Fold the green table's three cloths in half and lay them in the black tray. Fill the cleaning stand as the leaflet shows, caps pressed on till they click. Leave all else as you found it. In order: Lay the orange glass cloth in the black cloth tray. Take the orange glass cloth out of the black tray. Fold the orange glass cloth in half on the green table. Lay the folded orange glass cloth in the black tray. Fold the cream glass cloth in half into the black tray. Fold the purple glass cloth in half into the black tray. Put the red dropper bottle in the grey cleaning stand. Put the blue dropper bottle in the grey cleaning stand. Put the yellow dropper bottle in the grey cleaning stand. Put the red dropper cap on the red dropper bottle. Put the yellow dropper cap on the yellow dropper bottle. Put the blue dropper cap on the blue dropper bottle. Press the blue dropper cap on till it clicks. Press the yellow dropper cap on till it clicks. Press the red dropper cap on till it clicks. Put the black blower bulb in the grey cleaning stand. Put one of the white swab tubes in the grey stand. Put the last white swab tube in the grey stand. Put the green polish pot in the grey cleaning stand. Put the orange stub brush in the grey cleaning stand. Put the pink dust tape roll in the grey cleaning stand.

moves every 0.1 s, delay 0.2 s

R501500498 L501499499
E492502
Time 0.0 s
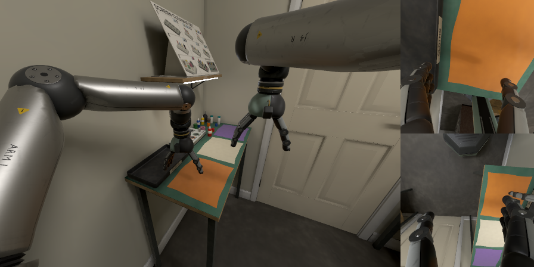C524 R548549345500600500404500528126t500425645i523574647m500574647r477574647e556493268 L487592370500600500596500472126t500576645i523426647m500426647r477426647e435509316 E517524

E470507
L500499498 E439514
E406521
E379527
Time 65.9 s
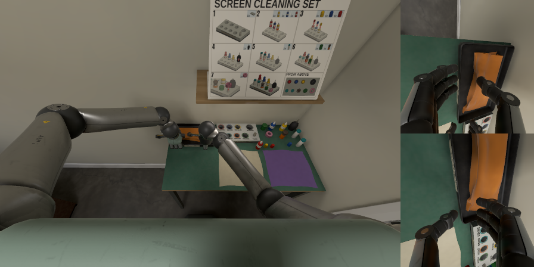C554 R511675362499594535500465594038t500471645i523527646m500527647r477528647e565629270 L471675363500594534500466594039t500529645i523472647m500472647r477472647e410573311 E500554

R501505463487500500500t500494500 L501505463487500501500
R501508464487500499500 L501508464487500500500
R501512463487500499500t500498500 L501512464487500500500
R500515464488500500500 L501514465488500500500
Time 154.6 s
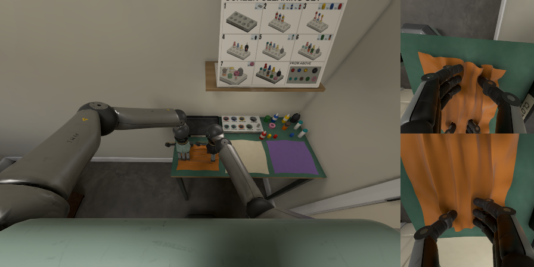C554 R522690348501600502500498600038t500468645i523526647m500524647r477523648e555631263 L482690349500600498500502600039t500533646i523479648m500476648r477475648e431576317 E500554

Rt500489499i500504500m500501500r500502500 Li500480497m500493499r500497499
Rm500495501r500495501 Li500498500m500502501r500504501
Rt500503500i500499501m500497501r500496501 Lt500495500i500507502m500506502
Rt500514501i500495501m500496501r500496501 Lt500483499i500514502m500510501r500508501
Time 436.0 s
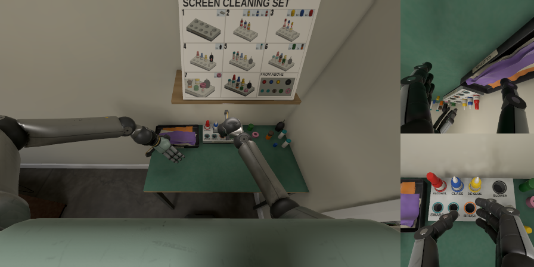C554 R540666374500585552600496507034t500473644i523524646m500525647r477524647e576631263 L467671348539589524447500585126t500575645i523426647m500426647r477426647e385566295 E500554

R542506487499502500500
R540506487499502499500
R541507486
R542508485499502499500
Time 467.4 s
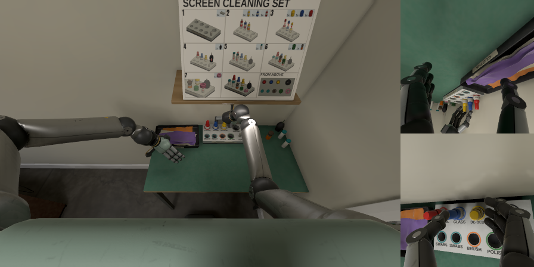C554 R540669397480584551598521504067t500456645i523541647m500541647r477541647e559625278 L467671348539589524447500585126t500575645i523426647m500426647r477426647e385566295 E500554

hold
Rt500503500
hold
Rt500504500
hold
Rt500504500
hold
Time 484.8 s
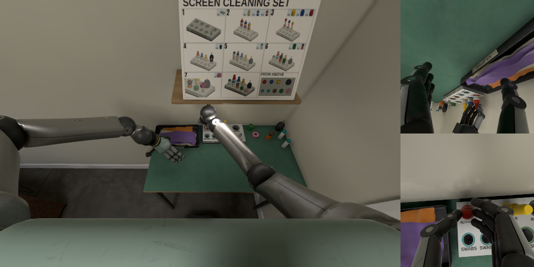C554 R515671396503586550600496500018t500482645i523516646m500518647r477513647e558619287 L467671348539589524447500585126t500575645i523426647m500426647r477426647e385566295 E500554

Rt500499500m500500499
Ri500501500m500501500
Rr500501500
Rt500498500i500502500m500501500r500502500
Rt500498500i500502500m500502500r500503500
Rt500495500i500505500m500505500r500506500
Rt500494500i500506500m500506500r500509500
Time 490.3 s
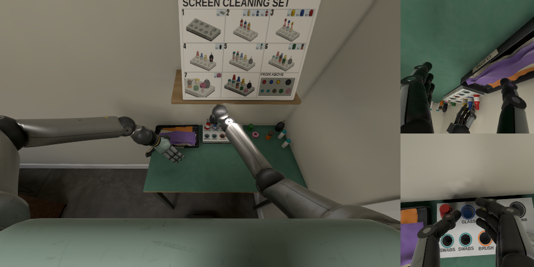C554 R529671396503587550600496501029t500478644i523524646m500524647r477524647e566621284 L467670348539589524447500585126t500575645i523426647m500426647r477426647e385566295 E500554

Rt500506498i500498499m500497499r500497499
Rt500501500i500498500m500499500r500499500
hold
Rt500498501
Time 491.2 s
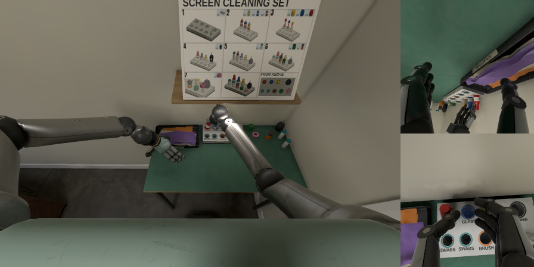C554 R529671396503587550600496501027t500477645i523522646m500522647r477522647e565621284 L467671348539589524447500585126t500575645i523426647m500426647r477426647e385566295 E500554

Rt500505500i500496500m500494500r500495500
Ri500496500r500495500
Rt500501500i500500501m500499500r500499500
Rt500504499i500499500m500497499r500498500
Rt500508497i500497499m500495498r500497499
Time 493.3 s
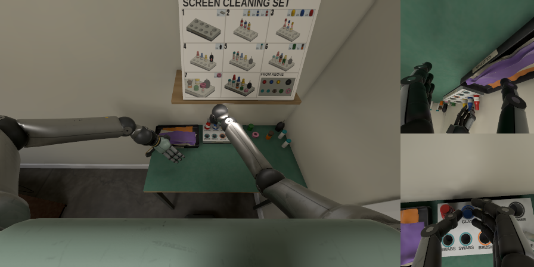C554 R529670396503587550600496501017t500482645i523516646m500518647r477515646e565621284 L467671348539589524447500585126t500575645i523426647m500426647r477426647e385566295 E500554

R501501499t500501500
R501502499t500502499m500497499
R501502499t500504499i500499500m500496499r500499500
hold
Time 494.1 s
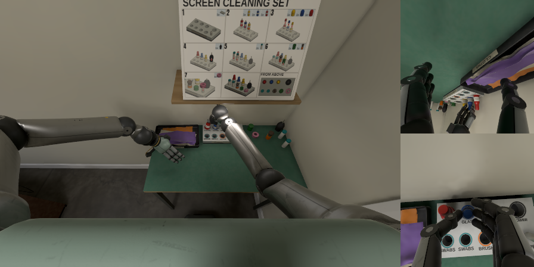C554 R529671396503587550600496501017t500483645i523516646m500518647r477515646e565621284 L467671348539589524447500585126t500575645i523426647m500426647r477426647e385566295 E500554

Rm500498499
Rt500501500i500500501m500499500
Rt500500499i500501500m500501500r500501500
Rt500499500m500501500
Rm500501500r500502500
Rt500498500i500502500m500501500r500502500
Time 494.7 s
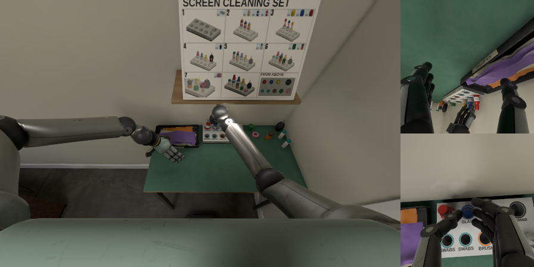C554 R529671396503587550600496501019t500482645i523517646m500519647r477515646e565621284 L467671348539589524447500585126t500575645i523426647m500426647r477426647e385566295 E500554

Rt500495500i500504500m500504500r500505500
Rt500496500i500503500
Rt500496500r500504500
Ri500502500
Rm500500499
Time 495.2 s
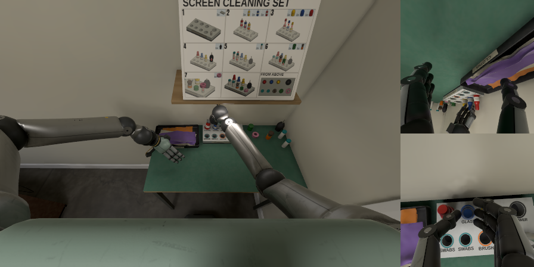C554 R529671396503587550600496501025t500479645i523520646m500522647r477519646e565621284 L467671348539589524447500585126t500575645i523426647m500426647r477426647e385566295 E500554

hold
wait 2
R501496499
R501492498
R501489497501500500500
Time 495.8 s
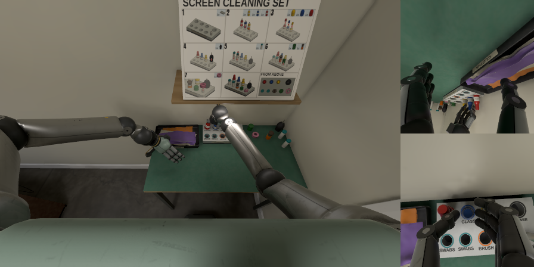C554 R529671396503587550600496501028t500477645i523522646m500522646r477521646e565621284 L467671348539589524447500585126t500575645i523426647m500426647r477426647e385566295 E500554

R501488497
R500488497502500500500
R499489497503500500500
R494492499503501500500
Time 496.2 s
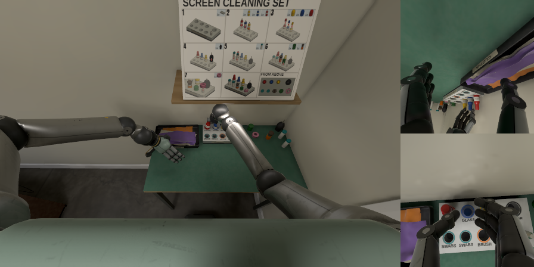C554 R529666396503586551600496500028t500477645i523522646m500522646r477521646e566622283 L467671348539589524447500585126t500575645i523426647m500426647r477426647e385566295 E500554

R490495501503502500500
R488497503502503500500
R489499503501503500500
R489500503501503500500
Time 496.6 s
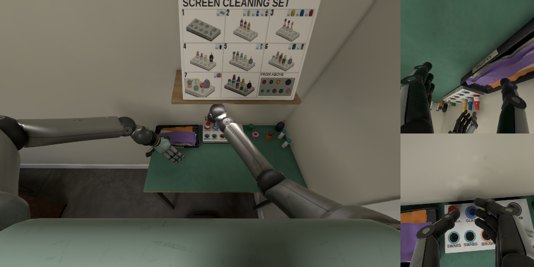C554 R526664396504584555600496498028t500477645i523522646m500522646r477521646e567622283 L467671348539589524447500585126t500575645i523426647m500426647r477426647e385566295 E500554

R489500503501503500500
R488501502
R489501502501501500500
R494504501
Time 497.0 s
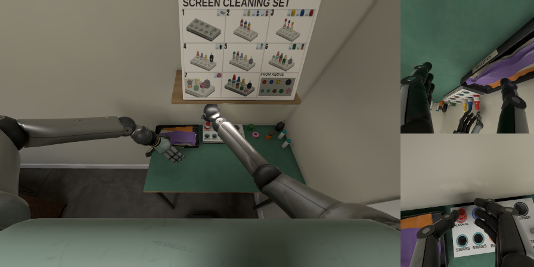C554 R520664398507583555600496494028t500477645i523522646m500522646r477521646e564619287 L467671348539589524447500585126t500575645i523426647m500426647r477426647e385566295 E500554

R498506500
R500506499
R501504499
R501502499
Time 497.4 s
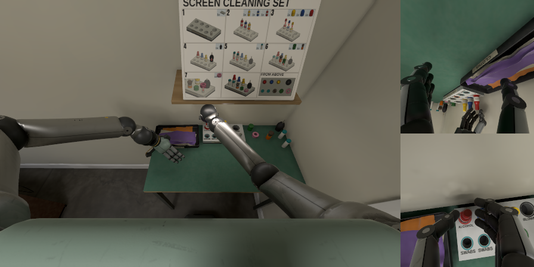C554 R518666398507583556600496493028t500477645i523522646m500522646r477521646e561618288 L467671348539589524447500585126t500575645i523426647m500426647r477426647e386566295 E500554

hold
hold
hold
R501502499
R501504499
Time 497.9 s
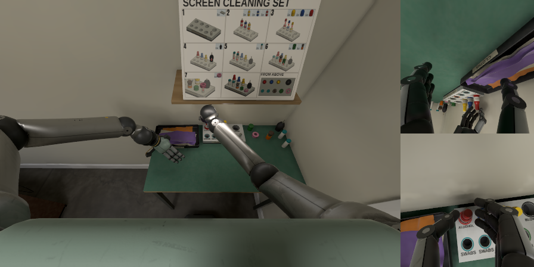C554 R518667399507583556600496493028t500477645i523522646m500522646r477521646e561618288 L467671348539589524447500585126t500575645i523426647m500426647r477426647e385566295 E500554

R501506499
R501507499
R500505498
R501504498
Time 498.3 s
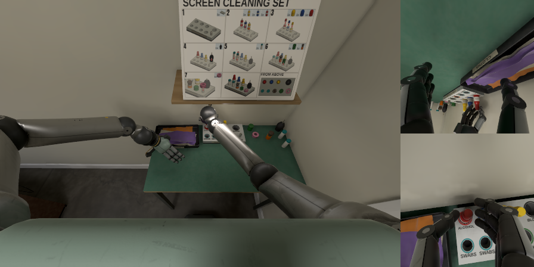C554 R517670399507583556600496493028t500477645i523522646m500522646r477521646e560618288 L467671348539589524447500585126t500575645i523426647m500426647r477426647e385566295 E500554

hold
Rm500499501
hold
hold
Rt500503500i500498500m500497500r500497500
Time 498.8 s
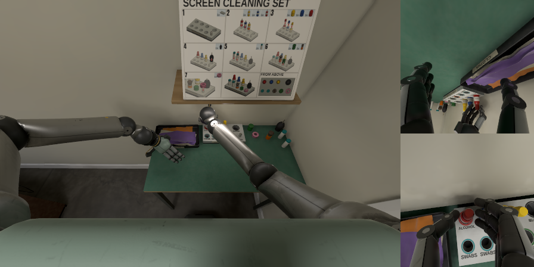C554 R517670399507582556600496493028t500477645i523522646m500523646r477521646e560618289 L467671348539589524447500585126t500575645i523426647m500426647r477426647e386566295 E500554

Rt500505500i500496500m500495500r500496500
hold
Rt500504500i500496500m500495500r500497500
Rt500503499i500499500m500498499r500499500
Rt500507497i500497499m500496498r500497499
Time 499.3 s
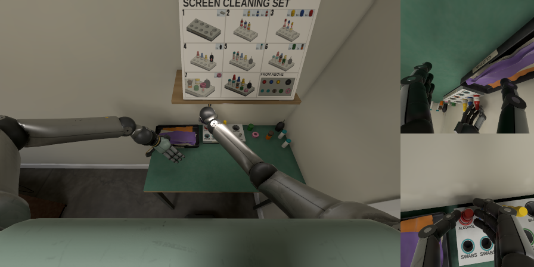C554 R517670399507582556600495493022t500480645i523519646m500520647r477518646e560618289 L467671348539589524447500585126t500575645i523426647m500426647r477426647e386566295 E500554

Rt500511496i500495499m500493498r500494499
hold
Ri500496499m500493499r500496499
Rt500506498r500498499
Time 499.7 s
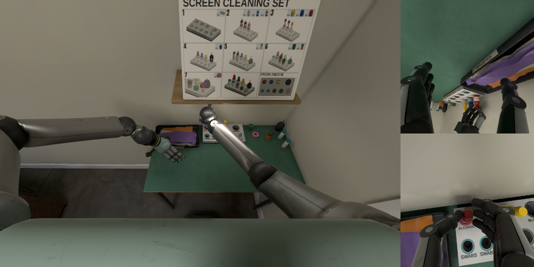C554 R517670399508582556600495493016t500485643i523516646m500519646r477515646e560618289 L467671348539589524447500585126t500575645i523426647m500426647r477426647e386566295 E500554

R501504497t500503499
R500503496t500501501i500501501m500493499r500501501
R500503495t500500501i500502501r500502501
R499502495t500499500i500503501m500495499r500503501
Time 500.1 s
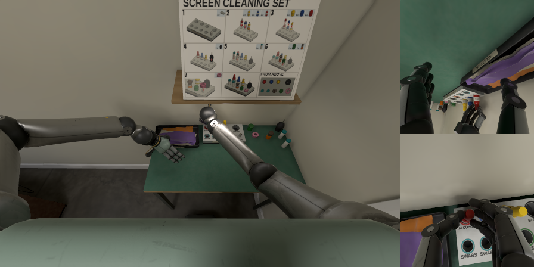C554 R517670399508582556600495493015t500487643i523512645m500520647r477511645e560618289 L467671348539589524447500585126t500575645i523426647m500426647r477426647e386566295 E500554

R498499495t500499500
R498499495i500502501r500502501
R499499496m500497499
Ri500502500
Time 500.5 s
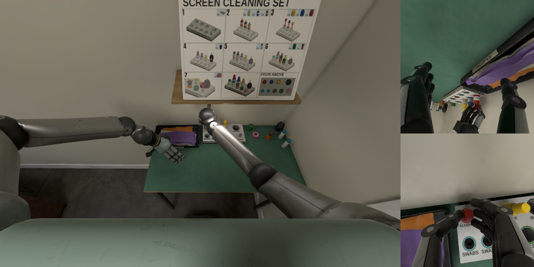C554 R516671397507583556600496493016t500484644i523514646m500518647r477514646e560619287 L467671348539589524447500585126t500575645i523426647m500426647r477426647e385566295 E500554

Rt500500501i500501500r500501500
Rm500498500
hold
Rt500501499m500499500
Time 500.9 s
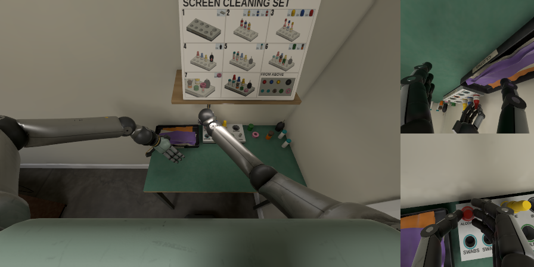C554 R515671396507583556600496493017t500483645i523516646m500518647r477515646e560619287 L467671348539589524447500585126t500575645i523426647m500426647r477426647e385566295 E500554

R501498499
R501497500
R500496500i500501500
R500496499
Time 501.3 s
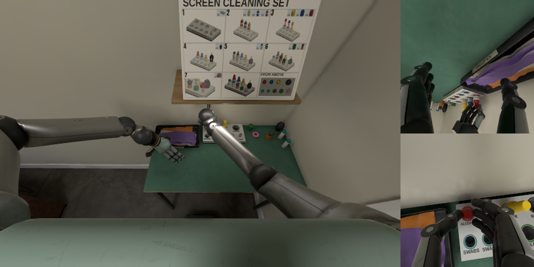C554 R515671396507583556600496493017t500482645i523516646m500518647r477515646e560619287 L467671348539589524447500585126t500575645i523426647m500426647r477426647e385566295 E500554

hold
Rt500502499i500499500
R501499499m500498499
Rt500503499r500499500e502498503
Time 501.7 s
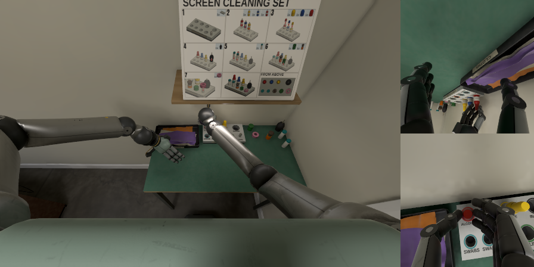C554 R515670396507583556600496493017t500482645i523517646m500518647r477515646e560619287 L467671348539589524447500585126t500575645i523426647m500426647r477426647e385566295 E500554

hold
hold
hold
R501500499t500501500
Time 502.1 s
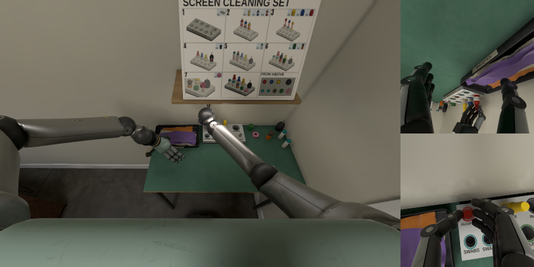C554 R515670396507583556600496493017t500483644i523516646m500518647r477515646e561619288 L467671348539589524447500585126t500575645i523426647m500426647r477426647e385566295 E500554

R501501499
R501501499r500501500
R501501499
R501501499t500501500
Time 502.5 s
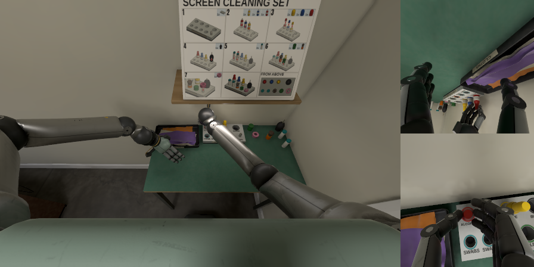C554 R515670397507583556600496493017t500483645i523516646m500518647r477515646e561619288 L467671348539589524447500585126t500575645i523426647m500426647r477426647e385566295 E500554

Ri500501500
hold
hold
Rt500501500m500499500
Rt500500499i500499500m500499500
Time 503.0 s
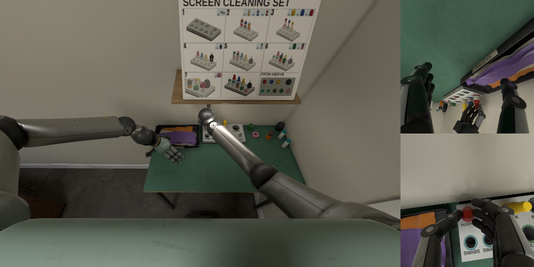C554 R515671397507583556600496493017t500483645i523517646m500518647r477515646e561619288 L467671348539589524447500585126t500575645i523426647m500426647r477426647e385566295 E500554

Rt500499500i500500499m500501500r500501500
Ri500501500m500501500
Rt500498500i500502500m500502500r500502500
Rt500498500m500502500r500502500
Rt500494500i500505500m500505500r500506500
Rm500504500
Ri500504500
Rm500501500
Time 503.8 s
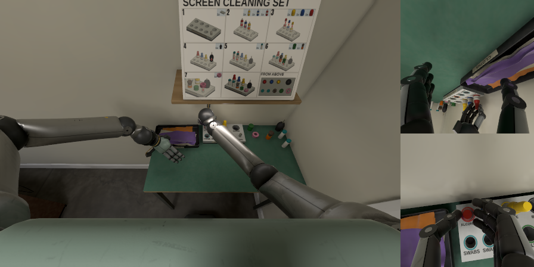C554 R515671397507583556600496493023t500480645i523519646m500521647r477518646e561619288 L467671348539589524447500585126t500575645i523426647m500426647r477426647e385566295 E500554

Rr500501500
Rt500499500
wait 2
R501495497
R501490495
R501485493
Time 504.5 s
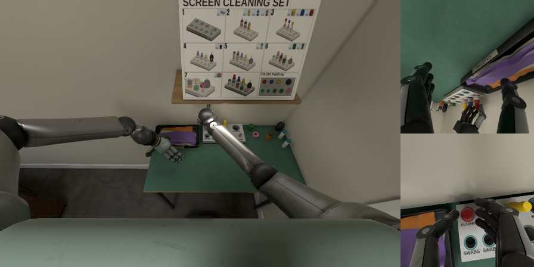C554 R515671397507583556600496493030t500476645i523522646m500523647r477522646e561619288 L467671348539589524447500585126t500575645i523426647m500426647r477426647e385566295 E500554

R502483491
R506486489500499500500
R510491489500498500500
R515495492500497500500
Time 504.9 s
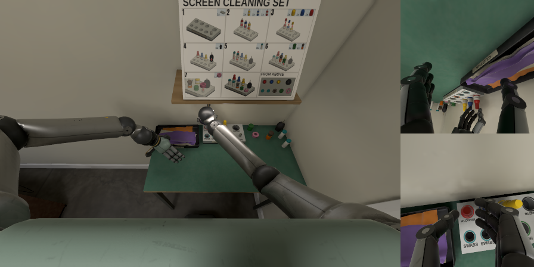C554 R515665394507583556600496493030t500475645i523522646m500523647r477522646e563620286 L467671348539589524447500585126t500575645i523426647m500426647r477426647e385566295 E500554

R519498494500497500500
R520499495500498500500
R519499496499498500500
R520500497
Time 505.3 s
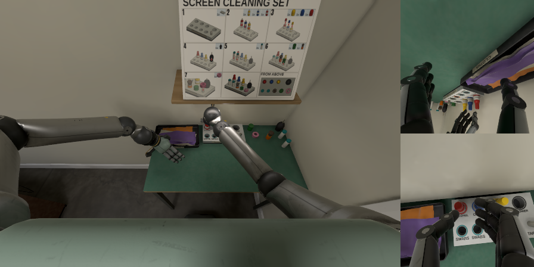C554 R521663391505583556600496497030t500475645i523522646m500523647r477522646e568623282 L467671348539589524447500585126t500575645i523426647m500426647r477426647e385566295 E500554

R520499498500498500500
R520500499500498500500
R520499500499498500500
R520500501e503500498
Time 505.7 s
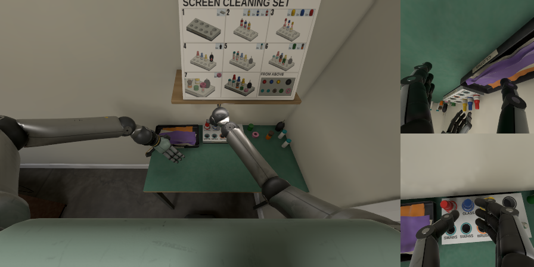C554 R530663390503583555600496500030t500475645i523522646m500523647r477522646e571625277 L467671348539589524447500585126t500575645i523426647m500426647r477426647e385566295 E500554

R520500502499499500500e503499499
R519501505499498500500e500499502
R516503507499498501500
R511506508498499500500
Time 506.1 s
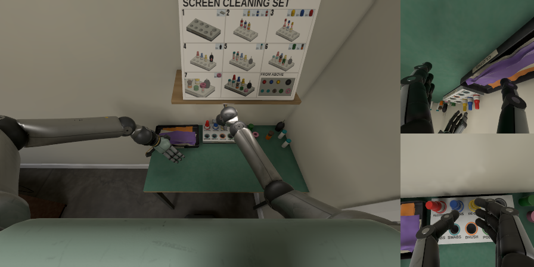C554 R538664391502584554600496502030t500475645i523522646m500523647r477522646e572626275 L467671348539589524447500585126t500575645i523426647m500426647r477426647e385566295 E500554

R505509507498500500500
R502508505
R501506502
R501502501
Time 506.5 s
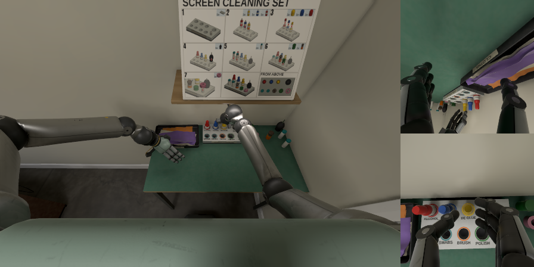C554 R543667394501585552600497504030t500475645i523522646m500523647r477522646e571625278 L467671348539589524447500585126t500575645i523426647m500426647r477426647e385566295 E500554

hold
hold
hold
R501502500
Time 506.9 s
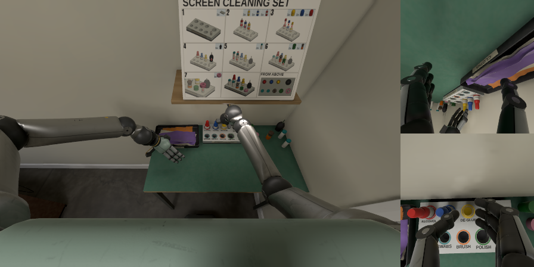C554 R543668395501585552600497504030t500475645i523522646m500523647r477522646e570624278 L467671348539589524447500585126t500575645i523426647m500426647r477426647e385566295 E500554

R501505502
R501506502
R500504501
R500502500
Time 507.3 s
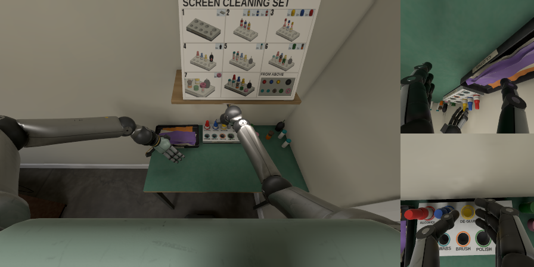C554 R543670396501585552600497504030t500475645i523522646m500523647r477522646e570624279 L467671348539589524447500585126t500575645i523426647m500426647r477426647e385566295 E500554

hold
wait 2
Rt500503500i500498501m500496500r500497500
Rt500505500i500496501m500494500r500496500
Rr500496500
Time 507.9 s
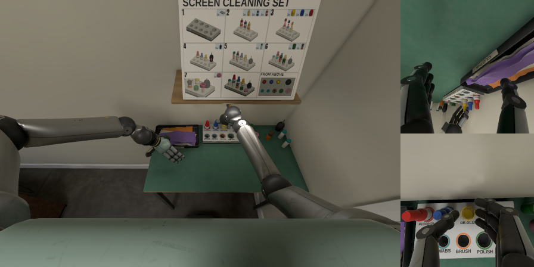C554 R543671397501585552600497504030t500475645i523522646m500523647r477522646e570624279 L467671348539589524447500585126t500575645i523426647m500426647r477426647e385566295 E500554

Rt500505500i500495500m500496500r500496500
Rt500503499i500497499m500498499r500498500
Rt500508497i500495498m500495498r500496499
Rt500509497i500495498m500495498r500496499
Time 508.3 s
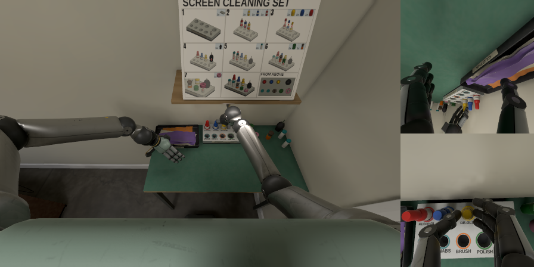C554 R543671397501585552600497504019t500481645i523518647m500518647r477518646e570624279 L467671348539589524447500585126t500575645i523426647m500426647r477426647e385566295 E500554

Rm500495499r500496499
Rm500494498
Ri500498500m500492498r500498500
Rt500503499i500499500m500493498
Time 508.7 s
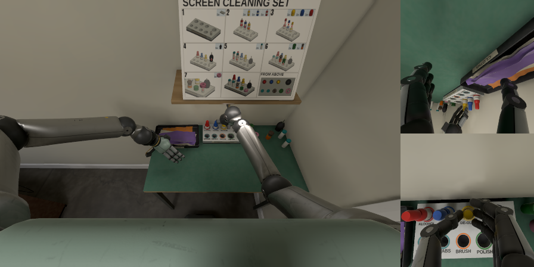C554 R543671397501585552600497504016t500485643i523513645m500518647r477514645e570624279 L467671348539589524447500585126t500575645i523426647m500426647r477426647e385566295 E500554

hold
Rt500501500i500501501m500494499r500501500
R500497498t500500501i500502501m500495499r500502500
R500496498t500499501i500502501
R501496499i500502501m500496499r500502501
hold
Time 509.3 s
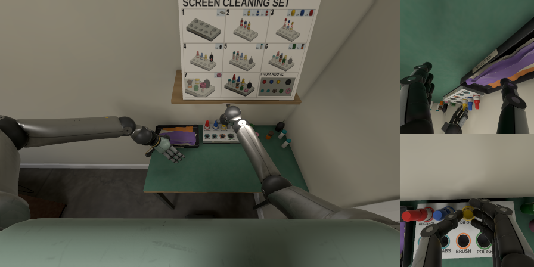C554 R543671396501585552600497504016t500484644i523513646m500518647r477513646e570624279 L467671348539589524447500585126t500575645i523426647m500426647r477426647e385566295 E500554

Rt500500499m500497499
Ri500501500r500501500
hold
Rt500501500i500501500m500498499
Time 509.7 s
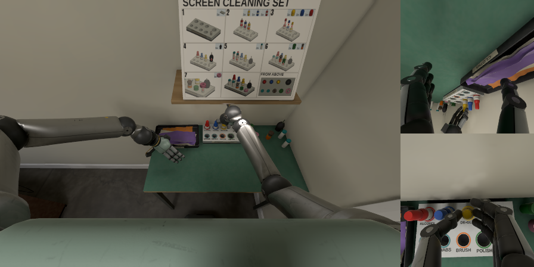C554 R543670396501585552600497504017t500482645i523515647m500517647r477516646e570624279 L467671348539589524447500585126t500575645i523426647m500426647r477426647e385566295 E500554

Rt500502500m500497499
R500501499t500504499i500499500r500499500
R500502499
R501502499
